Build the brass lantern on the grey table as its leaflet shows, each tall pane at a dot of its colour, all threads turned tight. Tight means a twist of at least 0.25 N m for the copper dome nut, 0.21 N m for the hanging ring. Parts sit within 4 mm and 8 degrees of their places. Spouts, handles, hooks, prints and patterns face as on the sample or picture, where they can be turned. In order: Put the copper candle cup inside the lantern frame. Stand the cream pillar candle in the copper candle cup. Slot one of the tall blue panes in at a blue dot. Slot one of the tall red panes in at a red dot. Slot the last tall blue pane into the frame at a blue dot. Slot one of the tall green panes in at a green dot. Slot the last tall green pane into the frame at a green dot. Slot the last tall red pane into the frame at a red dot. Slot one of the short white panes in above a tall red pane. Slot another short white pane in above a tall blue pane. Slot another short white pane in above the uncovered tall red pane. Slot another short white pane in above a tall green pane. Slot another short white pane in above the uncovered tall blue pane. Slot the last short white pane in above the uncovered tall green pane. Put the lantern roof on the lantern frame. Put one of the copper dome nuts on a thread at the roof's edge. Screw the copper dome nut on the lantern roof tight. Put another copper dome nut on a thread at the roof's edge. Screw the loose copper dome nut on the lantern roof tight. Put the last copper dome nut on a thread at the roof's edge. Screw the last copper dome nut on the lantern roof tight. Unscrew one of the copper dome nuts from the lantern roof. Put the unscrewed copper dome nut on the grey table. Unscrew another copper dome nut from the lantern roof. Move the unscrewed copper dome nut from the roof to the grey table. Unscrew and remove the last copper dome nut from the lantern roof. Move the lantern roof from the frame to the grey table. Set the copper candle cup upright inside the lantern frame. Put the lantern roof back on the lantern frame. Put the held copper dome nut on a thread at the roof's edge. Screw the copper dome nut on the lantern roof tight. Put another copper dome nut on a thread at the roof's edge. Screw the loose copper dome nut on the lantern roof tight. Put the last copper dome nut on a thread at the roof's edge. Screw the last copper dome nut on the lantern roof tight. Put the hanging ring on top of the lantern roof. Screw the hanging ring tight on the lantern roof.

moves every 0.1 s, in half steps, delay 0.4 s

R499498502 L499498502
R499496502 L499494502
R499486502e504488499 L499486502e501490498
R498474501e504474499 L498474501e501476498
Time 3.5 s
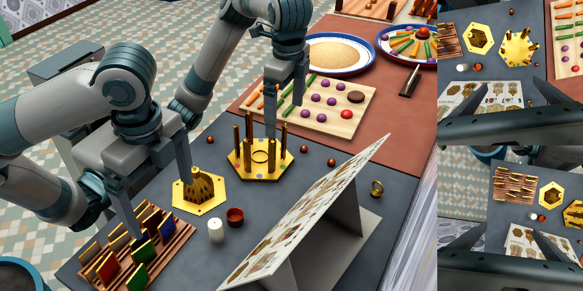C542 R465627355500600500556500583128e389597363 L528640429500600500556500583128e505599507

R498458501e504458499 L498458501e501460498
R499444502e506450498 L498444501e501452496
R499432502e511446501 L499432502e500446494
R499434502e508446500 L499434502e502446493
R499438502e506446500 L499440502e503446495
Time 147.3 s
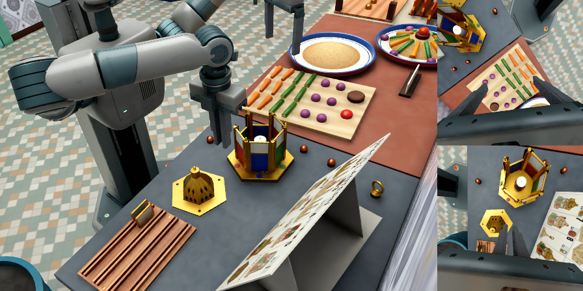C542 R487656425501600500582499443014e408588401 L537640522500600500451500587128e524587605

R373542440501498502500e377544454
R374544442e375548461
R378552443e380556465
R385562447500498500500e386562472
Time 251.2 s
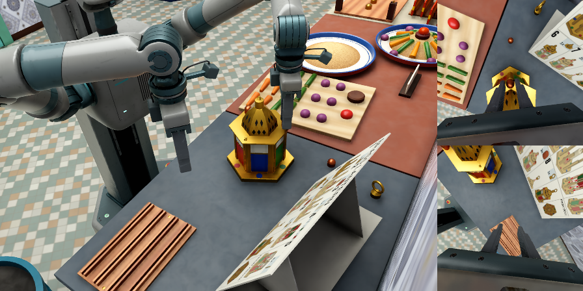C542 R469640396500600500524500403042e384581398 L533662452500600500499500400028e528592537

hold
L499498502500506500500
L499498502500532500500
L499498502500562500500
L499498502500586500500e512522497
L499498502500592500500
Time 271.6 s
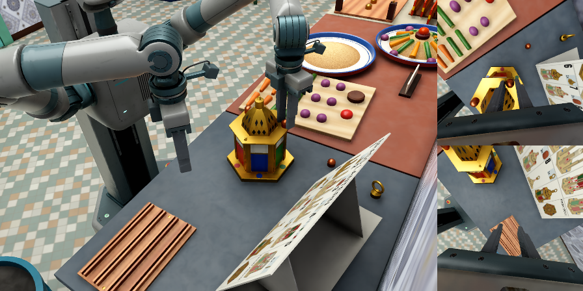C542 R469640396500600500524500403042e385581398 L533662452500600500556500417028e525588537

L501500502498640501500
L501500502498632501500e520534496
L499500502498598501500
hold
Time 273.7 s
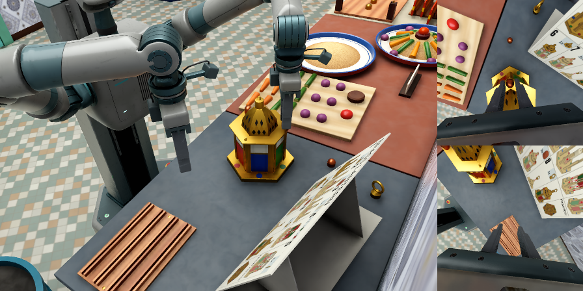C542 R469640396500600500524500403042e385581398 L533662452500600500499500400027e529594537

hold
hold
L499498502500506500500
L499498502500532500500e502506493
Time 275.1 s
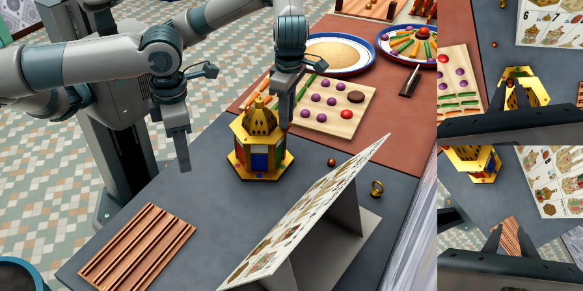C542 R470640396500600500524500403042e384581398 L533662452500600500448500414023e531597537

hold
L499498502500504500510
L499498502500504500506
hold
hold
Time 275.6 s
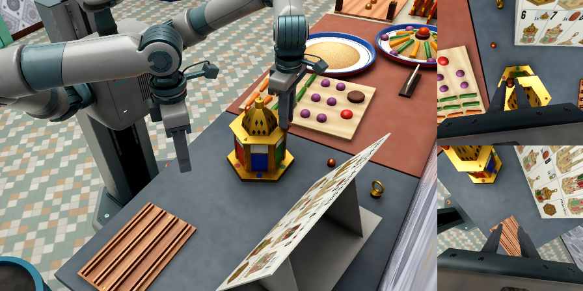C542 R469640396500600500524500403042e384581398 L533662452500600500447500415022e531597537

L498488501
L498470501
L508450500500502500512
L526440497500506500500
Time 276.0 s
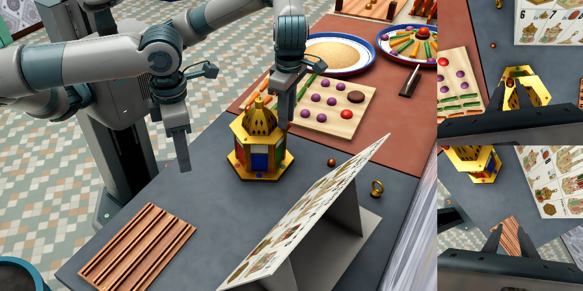C542 R469640396500600500524500403042e384581398 L533662452500600500445500416028e531597537

L550460494500516500500
L572502490500528500500
L590546487500536500500
L600574484498540499500
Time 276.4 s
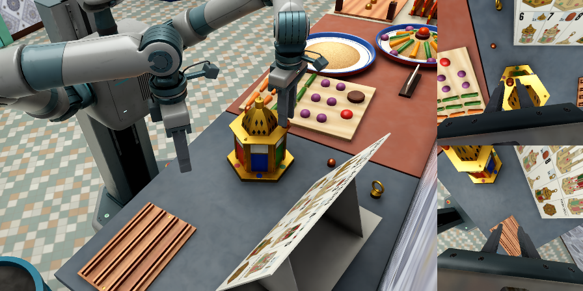C542 R469640396500600500524500403042e385581398 L533657451500600500445500417040e530595536

L601590484498540499500
L598596485499542498500
L588604488499536498500e515574458
L572612490499528498500
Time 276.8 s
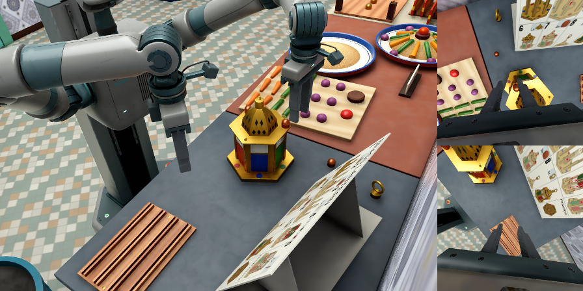C542 R469640396500600500524500403042e385581398 L543656450500600500435500424040e531599533

L552606494499518498500
L531588498
L514558498
L504530501
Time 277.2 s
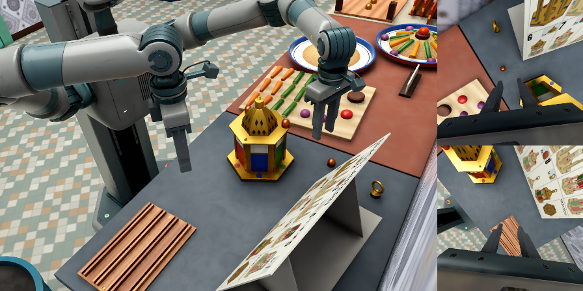C542 R470640396500600500524500403042e384581398 L561674447499600500418500443040e535614527

hold
L499500502
hold
hold
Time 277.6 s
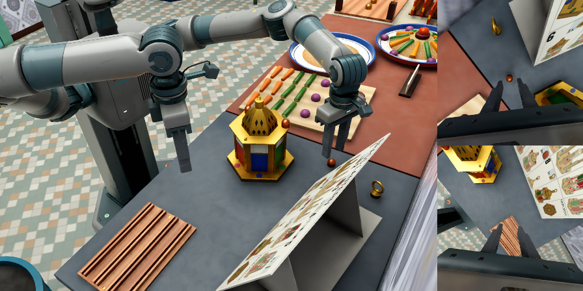C542 R470640396500600500524500403042e384581398 L567687446499600500415500448040e536620526

L499514502
L501532502
L501546502
L501548502
L499532502
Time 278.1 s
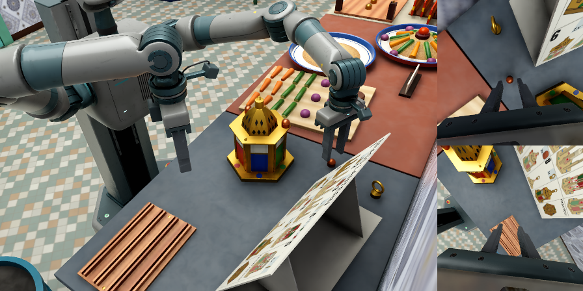C542 R469640396500600500524500403042e384581398 L567689446500600500415500448040e537621526

L497516503
hold
hold
hold
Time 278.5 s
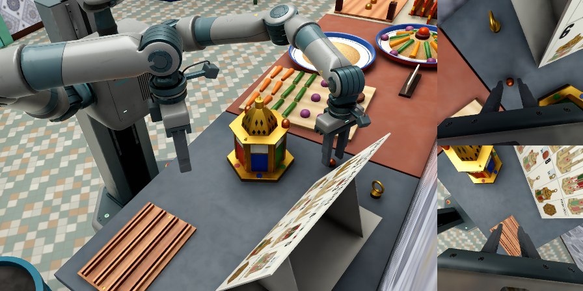C542 R470640396500600500524500403042e384581398 L567695446500600500415500448040e538624526

L501500502498500501460
hold
hold
hold
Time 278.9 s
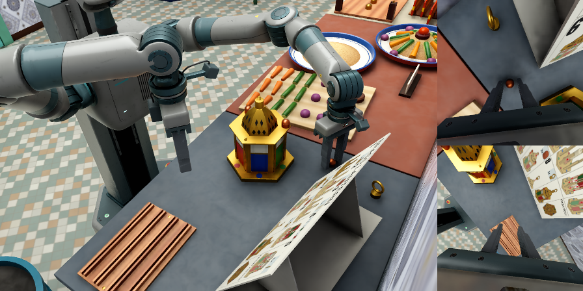C542 R469640396500600500524500403042e384581398 L567697446500600500415500448040e538625526

hold
hold
L496478501
L496452501
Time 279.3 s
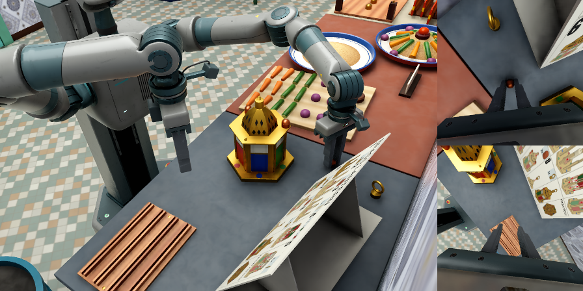C542 R469640396500600500524500403042e384581398 L567697446500600499415499448022e538625527

L492412500
L485382500
L473362499
L460360499502502499500
L441368496502510499500
L419380494502520499500e464432491
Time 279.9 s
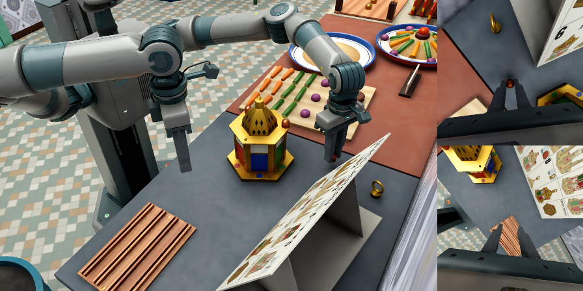C542 R470640396500600500524500403042e384581398 L567689446500600499415499448022e538622527

L398400491502526499500
L379418491500530500500
L368436489501530502500
L361446487501530502500
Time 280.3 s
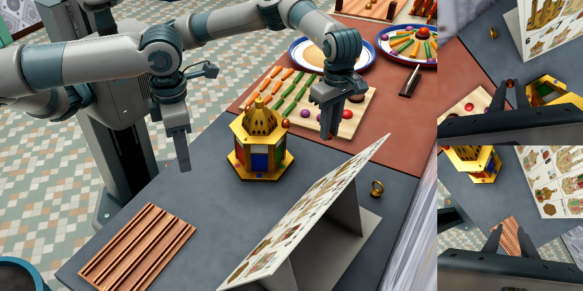C542 R469640396500600500524500403042e384581398 L560667445500600500413500450022e533611526

L359454488501530502500
L357456488501530502500
L359462488500532500500
L366470488500532500500
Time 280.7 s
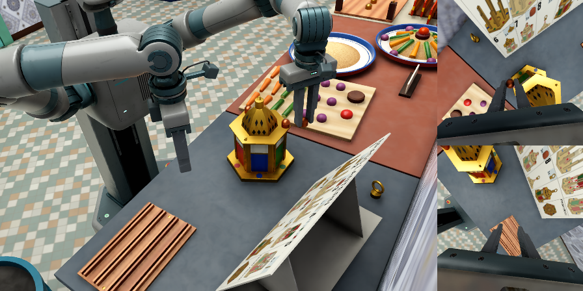C542 R469640396500600500524500403042e384581398 L540654443501600500406501465022e529600527

L392490491501524502500e472482475
L424504495
L458510499501504502500
L482508501
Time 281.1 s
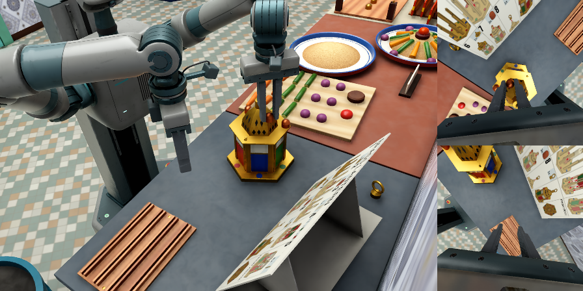C542 R469640396500600500524500403042e385581398 L514646440501600500401501485022e522593524

hold
hold
hold
hold
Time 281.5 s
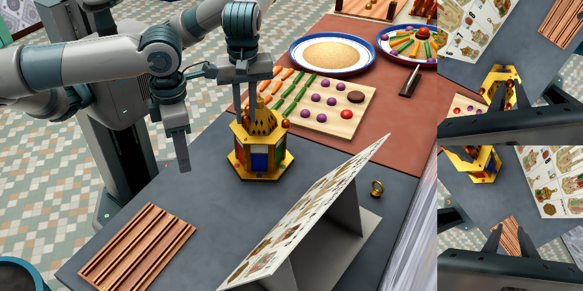C542 R469640396500600500524500403042e385581398 L505647439500600500400500491022e520591522

hold
hold
L501498504
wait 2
L501512504
L502528506
L502550506
L501560504
L499554502
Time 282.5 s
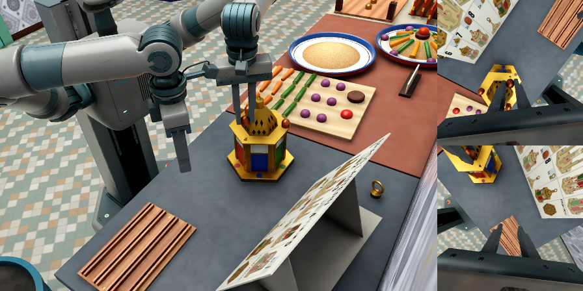C542 R469640396500600500524500403042e384581398 L505648439500600500400500490022e520591522

L499540502498500501500
L499526502
L499518502
L499510502
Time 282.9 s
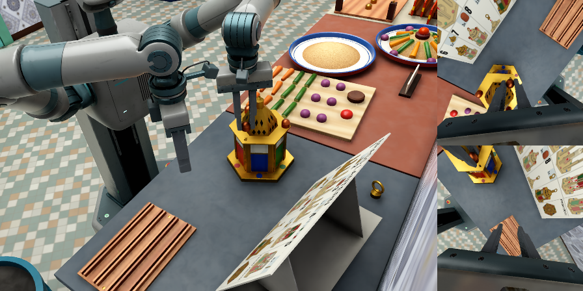C542 R469640396500600500524500403042e385581398 L505654439500600500400500490022e522594522

L499508502
hold
hold
hold
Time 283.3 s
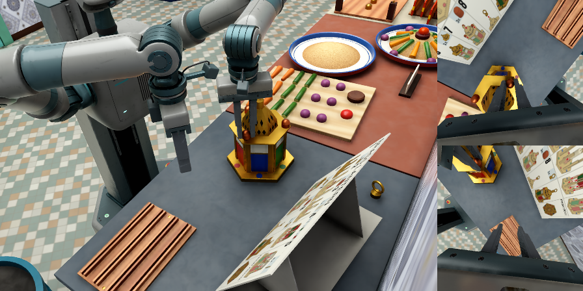C542 R469640396500600500524500403042e384581398 L505660439500600500400500490022e524597523

L501504502
L501502502
hold
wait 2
L499500504
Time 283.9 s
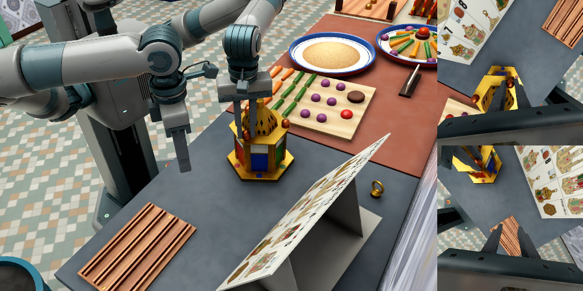C542 R469640396500600500524500403042e385581398 L505660439500600499400500490022e524597523

L499500502
hold
hold
L498500501
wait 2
L501500502
hold
L501502504
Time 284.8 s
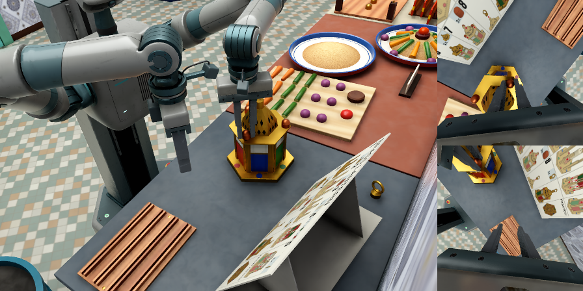C542 R469640396500600500524500403042e385581398 L505660439500600500400500490022e524597523

L499504504
hold
hold
hold
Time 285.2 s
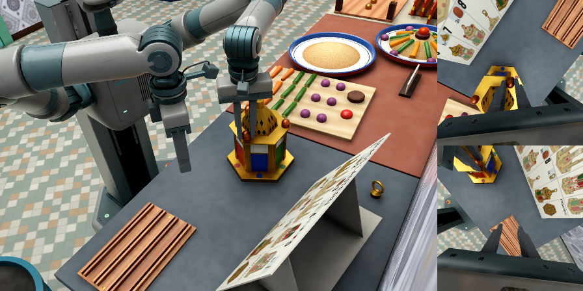C542 R469640396500600500524500403042e385581398 L505660439500600500400500490022e524597522

hold
L501502504500500500504
L501504504
hold
L501502504500506500500
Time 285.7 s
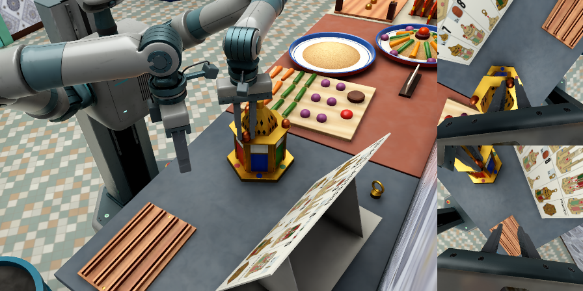C542 R469640396500600500524500403042e384581398 L505661439500600500400500490022e524598522

L501502504500540500500
L501502504500578500500
L501502504500610500500e512530490
L501502504500622500500
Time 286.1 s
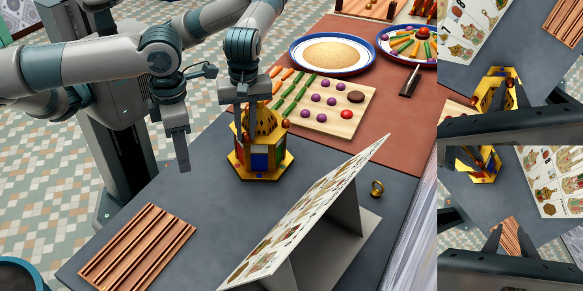C542 R469640396500600500524500403042e384581398 L505661439500600499400500491023e525598522

L501502504500628500500
L501502504500628500500
L501502504500628500500
L501502504500614500500
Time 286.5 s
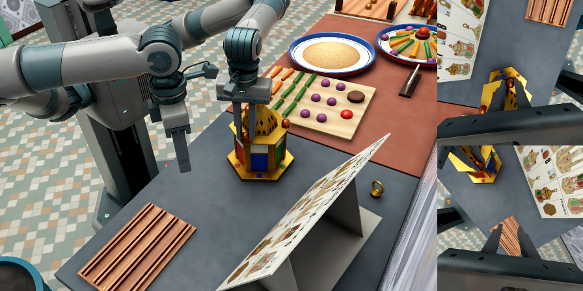C542 R469640396500600500524500403042e385581398 L505661439500600500405500532023e526601522

L501502504500544500500
L501502504500464500510e498494501
L501502504500400500505
L501502504500374500500
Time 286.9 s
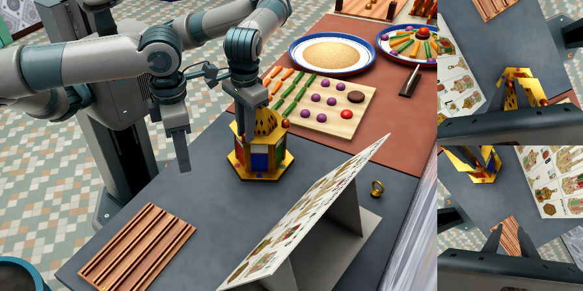C542 R469640396500600500524500403042e385581398 L505661439500600500450500587023e528606521

L499498502499366498500
L499496502500364500500e483464505
L499498502500362500500
L499498502500378500500
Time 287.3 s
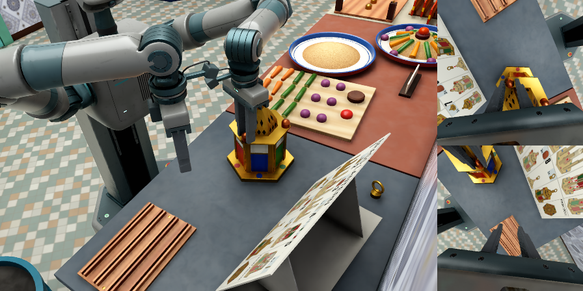C542 R470640396500600500524500403042e385581398 L505662439500600500436500577028e528606520

L499498502500452500500
L501498502500540500488
L501498502500608500500
L501500502498638501500
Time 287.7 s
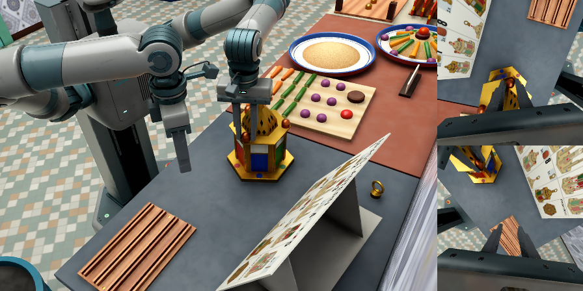C542 R469640396500600500524500403042e385581398 L505662439500600500401500511028e526600522

L501498502498646501500e516538491
L501498502498648501500
L499498502500646500500
L499498502500630500500
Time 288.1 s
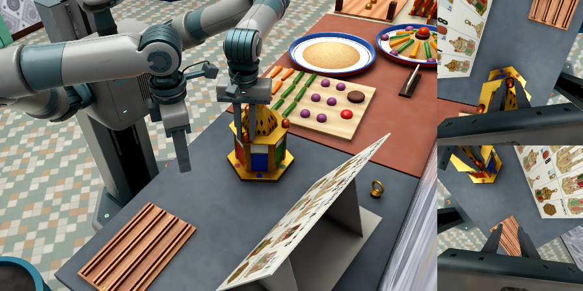C542 R469640396500600500524500403042e385581398 L505662439500600500404500528022e526600522

L499498502500554500500
L499498504500464500510e496490501
L499498504500394500505
L499498504500364500500
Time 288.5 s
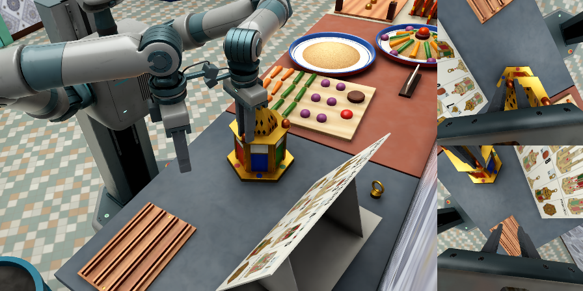C542 R469640396500600500524500403042e384581398 L505662439500600500456500590022e528606520

L499498502500356500500
L501500502500354500500
L501498502500352500500e483464505
L499498502500368500500
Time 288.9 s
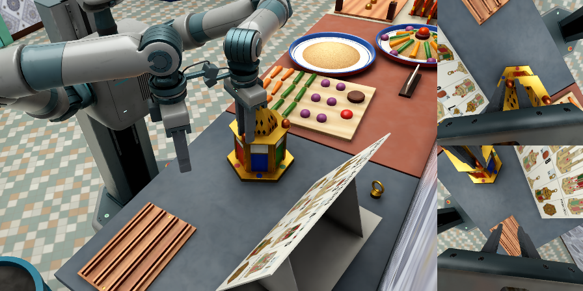C542 R469640396500600500524500403042e384581398 L505662439500600500443500582027e528606520

L499496502498446499500
L499498502498536501489
L501500502498608501500
L501500502500636500500
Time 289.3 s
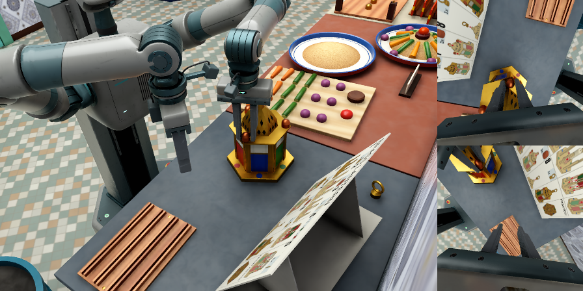C542 R469640396500600500524500403042e385581398 L505662439500600500400500504027e525599522

L501500502500646500500e513538488
L501500502500648500493
L499500502500648500504
L499500502500632500500
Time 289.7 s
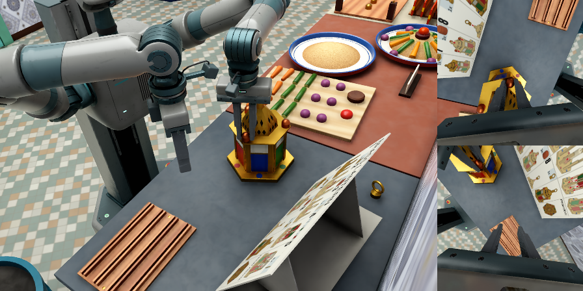C542 R469640396500600500524500403042e384581398 L505662439500600500407500538023e527602521

L499500502500554500500
L499500502500464500510
L499500504500394500505e493480504
L499498502500364500500
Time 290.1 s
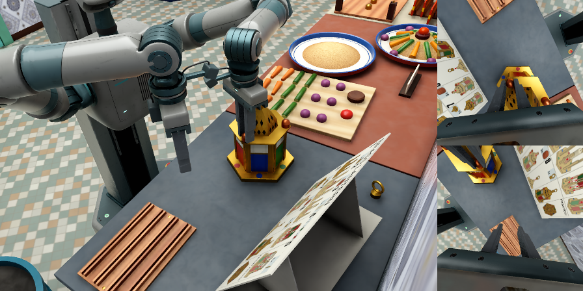C542 R469640396500600500524500403042e384581398 L505662439500600500465500594023e529607520

L499496502500356500500
L499498502500354500500e485464506
L499498502500354500500
L501498502500368500500
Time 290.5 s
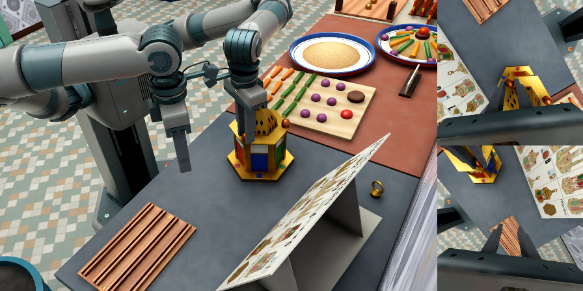C542 R469640396500600500524500403042e384581398 L505662439500600500443500582028e528607520

L501498502498442501500
L501498502498530501488
L499498502498598501500
L499498504500628500500e512532490
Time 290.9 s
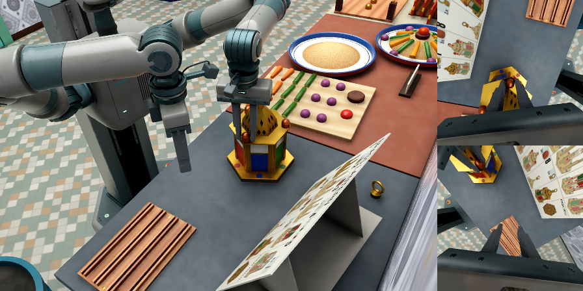C542 R469640396500600500524500403042e384580398 L505662439500600500400500504028e525599522

L501498504500636500500
L501498504500638500500
L501498504500636500500
L499498504500630500504
